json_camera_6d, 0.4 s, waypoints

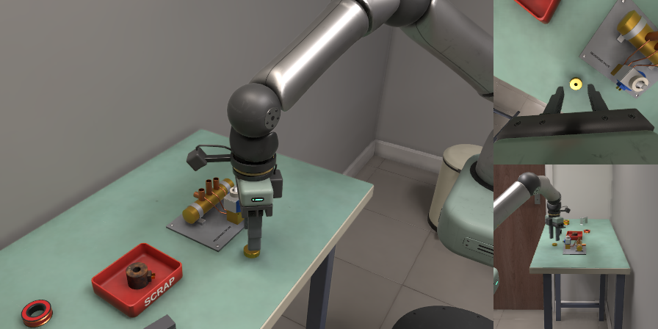R 9 114 798, 0 86 51, -11 -51 85, 45. Camera 560, 0 -86 -52
{"arm": {"position": [0.009, 0.114, 0.798], "rotation": [-0.994, 0.053, -0.098, -0.111, -0.511, 0.852], "gripper": 0.045}}

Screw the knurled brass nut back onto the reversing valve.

{"arm": {"position": [0.009, 0.141, 0.815], "rotation": [-0.994, 0.054, -0.097, -0.111, -0.518, 0.848], "gripper": 0.045}}
